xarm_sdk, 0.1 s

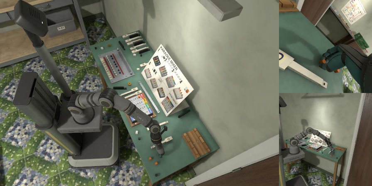R 556 -267 15, 0 -1 -100, 26 -96 0, 7, tips 13 28 104, 20 48 105, 5 48 105. Base. Camera 401 -559 1247, 3 51 -86, 100 -5 1
arm.set_servo_cartesian([556.2, -267.5, 15.1, 179.8, 0.2, 15.3])
arm.set_gripper_position(75)
arm.move_thumb(12.5, 28.2, 103.8)
arm.move_index(20.5, 47.6, 105.0)
arm.move_middle(4.8, 48.2, 104.9)
base.move(0.0, 0.0, 0.0)

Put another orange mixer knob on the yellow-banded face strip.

arm.set_servo_cartesian([556.3, -267.3, 40.7, 179.7, 0.2, 15.3])
arm.set_gripper_position(0)
arm.move_thumb(13.6, 39.9, 100.0)
arm.move_index(19.2, 41.4, 102.6)
arm.move_middle(4.6, 42.1, 102.9)
base.move(0.1, -0.2, 0.0)
